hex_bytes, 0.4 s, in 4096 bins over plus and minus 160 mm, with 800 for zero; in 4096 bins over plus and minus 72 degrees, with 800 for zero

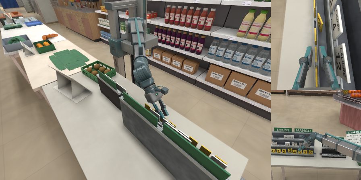R 123 499 406, 44 75 -50, -75 0 -66, 17. Camera 594, -2 64 77, 100 3 0

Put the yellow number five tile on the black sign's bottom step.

7748008A1800800800D2A
